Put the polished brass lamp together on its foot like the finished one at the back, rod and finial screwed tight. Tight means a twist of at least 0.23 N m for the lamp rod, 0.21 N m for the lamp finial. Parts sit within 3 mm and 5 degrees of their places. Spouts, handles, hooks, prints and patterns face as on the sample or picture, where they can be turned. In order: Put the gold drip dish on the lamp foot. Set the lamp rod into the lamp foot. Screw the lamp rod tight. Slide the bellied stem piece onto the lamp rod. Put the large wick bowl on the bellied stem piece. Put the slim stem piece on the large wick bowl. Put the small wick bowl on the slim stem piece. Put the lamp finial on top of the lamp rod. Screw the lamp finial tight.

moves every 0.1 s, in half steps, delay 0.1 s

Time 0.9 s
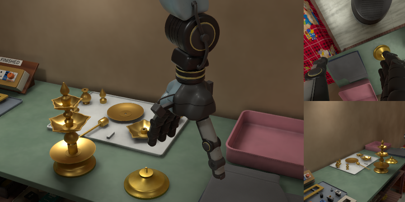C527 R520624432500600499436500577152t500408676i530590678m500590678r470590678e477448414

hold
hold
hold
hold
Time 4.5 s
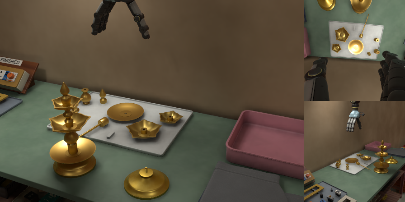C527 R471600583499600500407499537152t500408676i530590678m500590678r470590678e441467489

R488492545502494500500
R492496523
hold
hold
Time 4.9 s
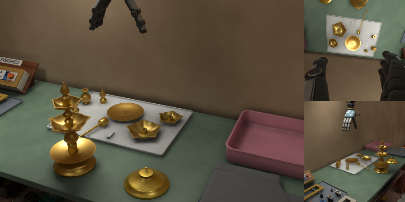C527 R469599591498600500406499533152t500408676i530590678m500590678r470590678e440474494

hold
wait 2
R500500500
R500506500e496506502
R500516500e496516502
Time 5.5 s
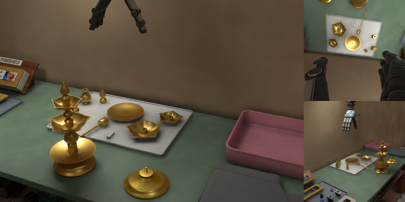C527 R469599591499600500406498534152t500408676i530590678m500590678r470590678e440473494

R500526500e498526502
R500532500e500534500
R500540498e500540500
R500548498e500546500
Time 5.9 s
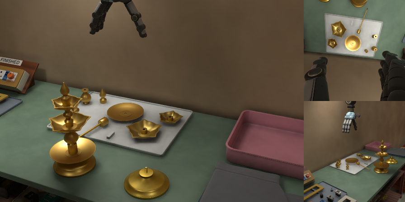C527 R469603591499600500406499534152t500408676i530590678m500590678r470590678e439478494

R500554500e502550502
R500552500e502550502
R500550500e500548502
R500544498e500544500
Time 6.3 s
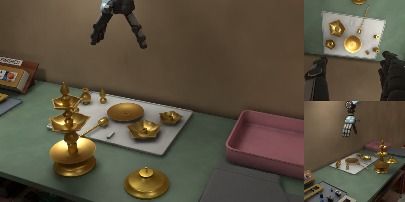C527 R469614591498600500406498534152t500408676i530590678m500590678r470590678e439488495

R500544498e500544500
R500544500e500544500
R500542500e500544500
R500542500e500544500
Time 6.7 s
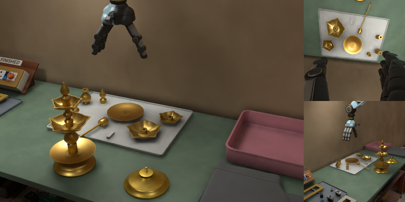C527 R469624591499600500406498534152t500408676i530590678m500590678r470590678e439497495

R500542498e500544500
R500544500e500546500
R500546500e500546500
R500546500e500546500
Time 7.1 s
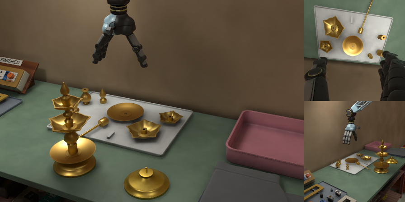C527 R469634591499600500406498534152t500408676i530590678m500590678r470590678e439509495

R500546498e500546500
R500546500e500546500
R500544500e500546500
R500544500e500546500
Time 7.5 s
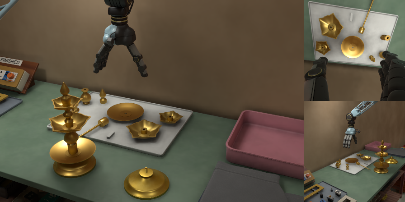C527 R469642591499600500406498534152t500408676i530590678m500590678r470590678e439516495

R500544498e500546500
R500548498e500548500
R500546500e500548500
R500546500e500548500
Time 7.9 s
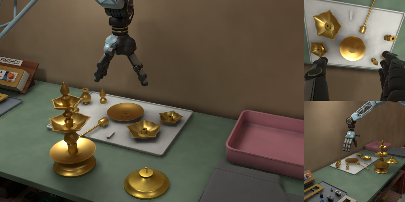C527 R469652591499600500406498534152t500408676i530590678m500590678r470590678e439525494

R500548500e500548500
R500546500e500548500
R500548500e500548500
R500544500e500546500
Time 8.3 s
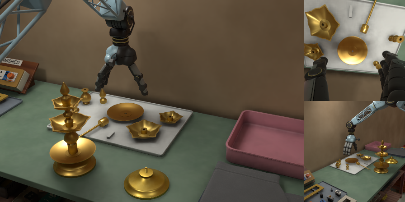C527 R469662591499600500406498534152t500408676i530590678m500590678r470590678e439538494

R500544498e500544500
R500538498e500542500
R500532498e498538498
R500522500e498528500
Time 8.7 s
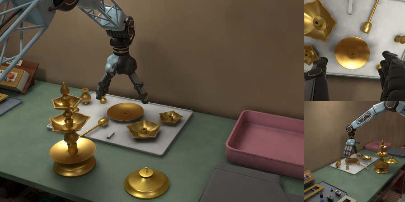C527 R469670591499600500406498534152t500408676i530590678m500590678r470590678e439544494

R500512500e500516500
Re502504500
hold
hold
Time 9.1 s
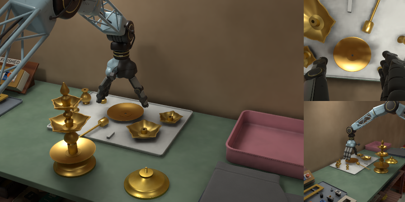C527 R469673591499600500406498534152t500408676i530590678m500590678r470590678e439548494

hold
hold
R504518500
R508536501
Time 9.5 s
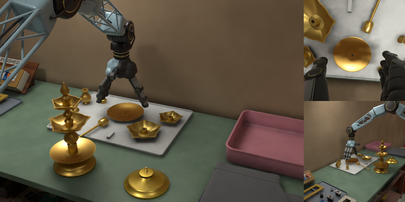C527 R469673591499600500406498534152t500408676i530590678m500590678r470590678e439548494

R508554501498500498500
R506556499
R502544500
R502528500
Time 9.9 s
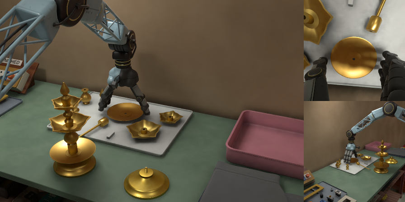C527 R470684591499600499406500534152t500408676i530590678m500590678r470590678e440554497

R500512500
hold
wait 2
Rt500504500i500497500m500497500r500497500
R500502500500502500500t500505500i500495500m500495500r500495500
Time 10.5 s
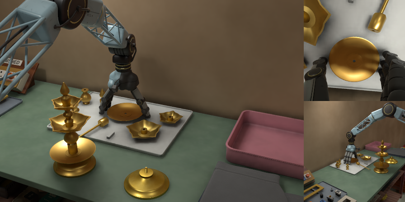C527 R470686591500600500406500533152t500407676i530590678m500590678r470590678e440556498

Rt500505500
Rt500505500i500495500m500495500r500495500
Rt500505500i500495500m500495500r500495500
Rt500505500i500495500m500495500r500495500
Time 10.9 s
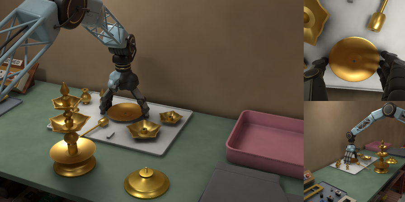C527 R470686591500600500406500534149t500412675i530584678m500584678r470584678e440556498

Rt500505501i500495500m500495500r500495500
Rt500500501i500495500m500501500r500495500
Ri500495500r500494500
Ri500494500r500494500
Ri500494500r500494500
Ri500499500r500494500
Rt500506501i500497501m500497501r500497501
Rt500516504i500492502m500492502r500493502
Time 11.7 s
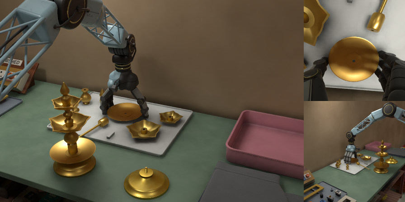C527 R470686591500600500406500534148t500413676i530576678m500584678r470575677e440556498

Rt500525505i500487502m500487503r500488502
Rt500528505i500484502m500486503r500484502
Rt500528504i500483502m500486503r500484502
Rm500486503
Rr500484502
hold
R500500500
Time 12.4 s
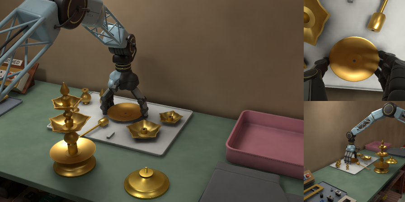C527 R470686591500600500406500534142t500416676i530575678m500581678r470574678e440556498

R500492498
R500480496
R504458484
R507442465
R514438433
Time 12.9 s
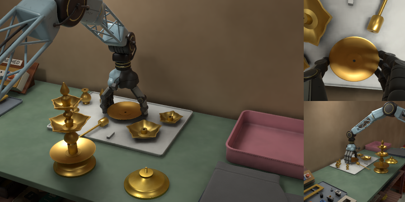C527 R470683590500600500406500534142t500416676i530575678m500581678r470574678e440553496

R521446408
R524458392
R525466388
R525474386498502502500
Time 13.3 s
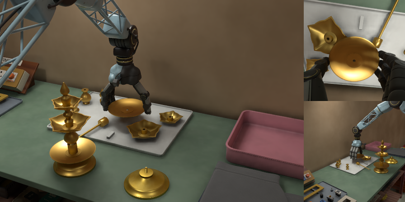C527 R474672573500600500406500534142t500416676i530575678m500581678r470574678e442536484

R525476386
R525480384
R525480384
R525482384500502500500
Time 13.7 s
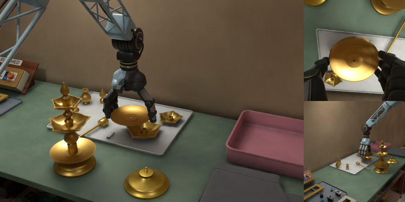C527 R479668550500600500406500535142t500416676i530575678m500581678r470574678e445523470

R525482386e498452438
R525484386
R525484388
R524488400
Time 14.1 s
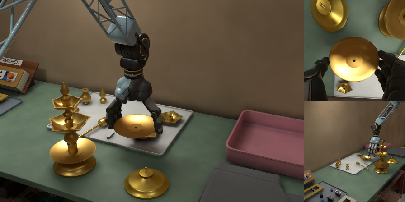C527 R484665526500600501407500536142t500416676i530575678m500581678r470574678e445512456

R518492417498502500500
R511496445
R507496465
R504498480
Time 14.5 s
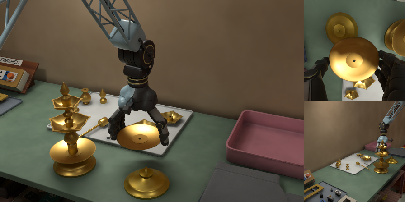C527 R488663509500600501407500536142t500416676i530575678m500581678r470574678e446507446

hold
R500498500
hold
hold
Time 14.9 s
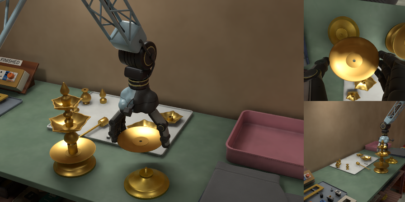C527 R489663506500600500407500537142t500416676i530575678m500581678r470574678e446507444

hold
R503498492
R504498482
R507500469
R508504455
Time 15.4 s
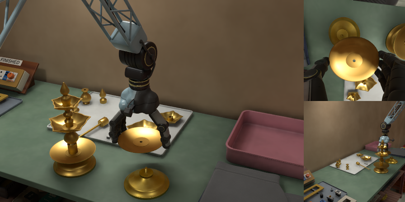C527 R489664505500600500407500537142t500416676i530575678m500581678r470574678e446506444

R512510439
R515516429
R514518433
R511518445
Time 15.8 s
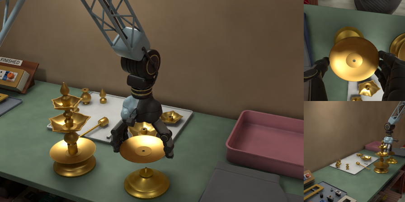C527 R492666494500600500407500537142t500416676i530575678m500581678r470574678e448505439

R508512463498500498500
R504508474
R501502488
hold
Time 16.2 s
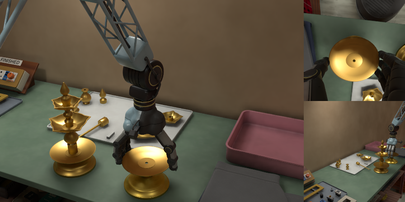C527 R493669485501600500407501537142t500416676i530575678m500581678r470574678e450505436

hold
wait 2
R500498500
R498502500
R498504500502500502500
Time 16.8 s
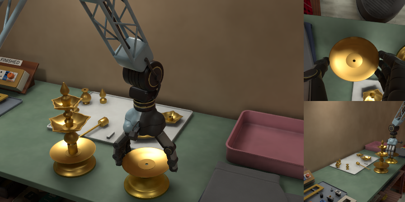C527 R494669484501600499407501537142t500416676i530575678m500581678r470574678e450505436

R498506500
R500508500
R500510500
R500510498
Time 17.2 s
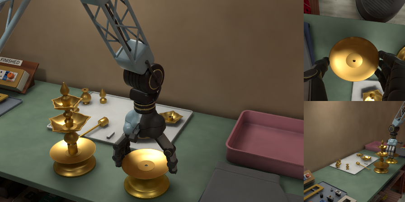C527 R493671485500600500407500537142t500416676i530575678m500581678r470574678e451506436

R500508498
R500508500
R500508500
R500510500
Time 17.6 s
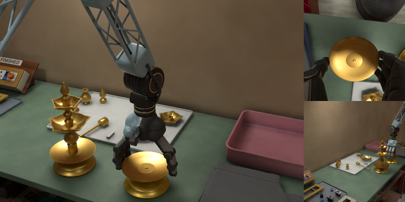C527 R493673484500600500407500537142t500416676i530575678m500581678r470574678e453507437

R500510500
R500508500
hold
hold
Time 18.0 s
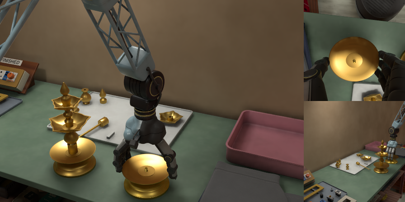C527 R493676484500600500407500537142t500416676i530575678m500581678r470574678e454509438

hold
R500500500t500524504i500491502r500492501
Rt500518505i500497501m500489503r500498501
Rt500510504i500516498m500497502r500517498
Rt500496501i500537488m500503501r500538488
Rt500491499i500538485m500503501r500538485
Ri500531483m500505500r500527486
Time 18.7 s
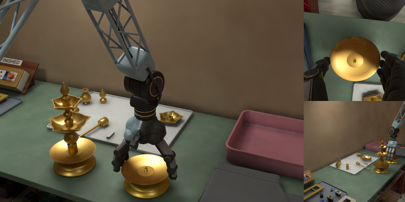C527 R494676484500600500407500537145t500417678i530592675m500585678r470592675e454508438

Ri500517488r500513491
Rt500497499r500509493
Rr500506495
R500498502t500502500m500499500
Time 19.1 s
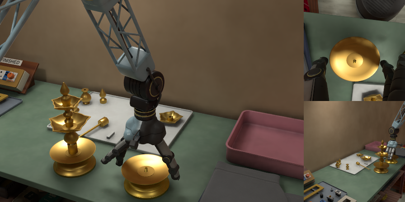C527 R493676484500600500407500537152t500408676i530624658m500590678r470622659e454509438

R499484506502502500500t500506500m500495500
R498470516504506500500t500509500m500492500r500501499
R496464540508508503500t500510500m500490500
R495468570508508503500t500510500m500490500
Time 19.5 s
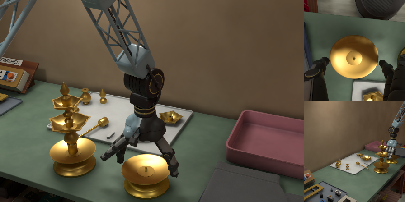C527 R493673486500600501408499538148t500414676i530624657m500585679r470624657e453507437

R493478594510508503500t500508500m500490500e494508526
R490484606510508503500t500507499m500490499
R490490610510508503500t500506499m500490499
R488494609510508503500t500506500m500490500
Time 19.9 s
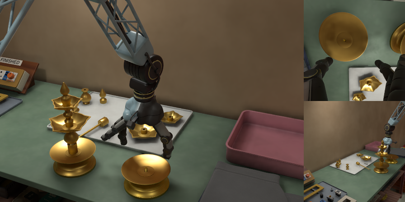C527 R491668506498600508410494544121t500425676i530625657m500570678r470624657e451509442

R480496609510508501500t500507500m500490500
R470496608510508501500t500508500m500489500
R460494603512510501500t500509500m500489500
R452494598512510503500t500509500m500495500
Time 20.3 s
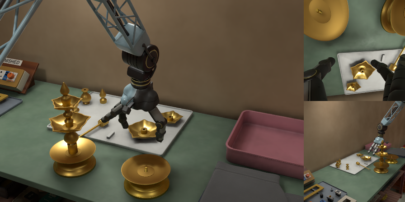C527 R487667528497599514413490549101t500433676i530625657m500557678r470624657e450513452

R443494591510508501500t500509500m500496500
R433494588510508501500t500508500
R424496581510508501500t500497500
R419496575512508501500t500503500i500499501m500488499r500497502e456498538
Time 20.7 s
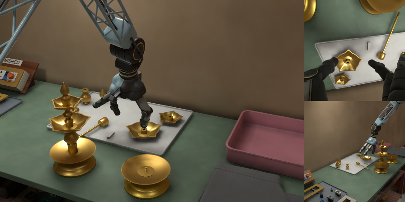C527 R476666545497598520416486553088t500441676i530625657m500552678r470624657e446514458

R415500570512508501500t500499500i500500499m500499500r500501500
R413502570510508501500t500504500m500502500
R422512563510508501500t500505500i500501499
R435520552510508501500
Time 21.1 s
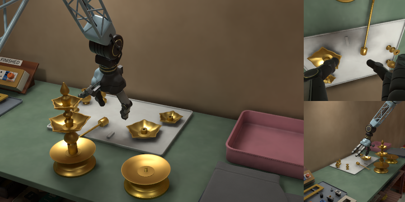C527 R459666560498596527420482557084t500441676i530621660m500549678r470625657e437515466

R459528532508506501500t500502500m500496500r500499501
R480530516506504501500t500509499i500500499m500484498r500494505
R494522503t500501500i500503497m500501500r500499500
Ri500504496r500501499
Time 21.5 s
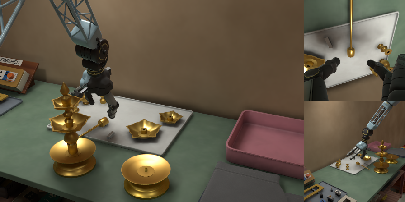C527 R449671568499594533423478560071t500448676i530620661m500542677r470622659e433518473

R500498500t500498500i500503497
Ri500503497
hold
Ri500503497
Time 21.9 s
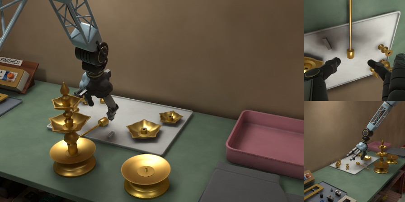C527 R449672568498594533423478560081t500447676i530618663m500551678r470625657e433518473

hold
Ri500506495
R500500500t500502500i500507494m500498500
R500502500t500505500m500495500
R500506500
R502512500t500505500m500495500
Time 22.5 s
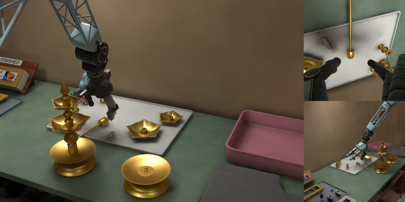C527 R449672568498594533423478560078t500448676i530624658m500549678r470625657e433518473

R502514500t500505500m500495500
R502516500t500505500m500495500
R502518498t500505500m500495500
R502522498t500505500m500495500
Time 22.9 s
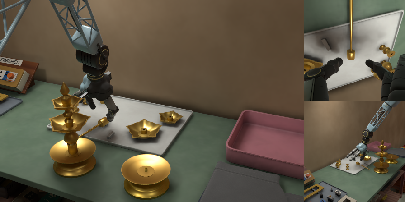C527 R449675569498594533423478560066t500454676i530624657m500543678r470625657e434520474

R502522498t500505500m500495500
R500520500t500505500m500495500
R500520500t500505500m500495500
R500520500t500505500m500495500
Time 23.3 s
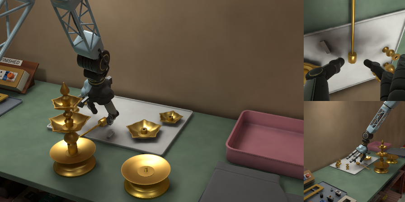C527 R450679568498594533423478560055t500459676i530624657m500538678r470625657e436523476

R500520500t500505500m500495500
R500516500502500498500t500505500m500495500
R500512500t500505500m500495500
R500508500t500505500m500495500
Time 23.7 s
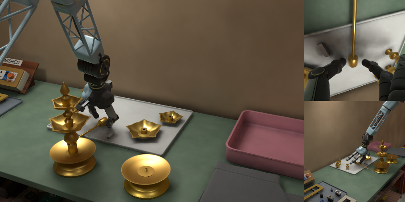C527 R450683568499594533423478560044t500465676i530624657m500532678r470625657e437525478

R500508500t500505500m500495500
Rt500505500m500495500
Rt500505500m500495500
Rt500505500m500495500
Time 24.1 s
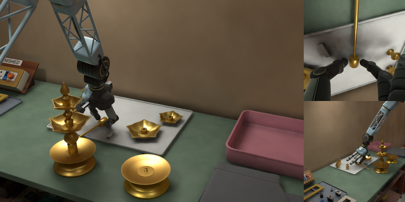C527 R450684568500594534423478560031t500470676i530624657m500525678r470625657e436525478

Rt500504500m500495500
Rt500499500m500499500
R498504500500500502500t500510497i500498501m500484494r500497503
Rt500521492i500495504m500468485r500493506
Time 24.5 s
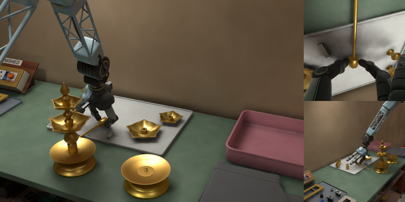C527 R450684568500594534423478559027t500473676i530624657m500523678r470625657e436525478

Rt500530487i500492507m500458477r500493506
Ri500493506r500492506
Ri500494504r500492506
Ri500495504r500492506
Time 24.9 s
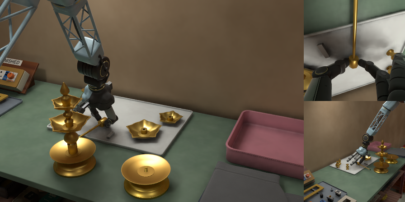C527 R450684568499594534423478559022t500475675i530613667m500520677r470616664e437525478

Ri500497502r500492505
R498500500m500459477r500492505
R498490500r500492505
R500476500i500498501r500492505
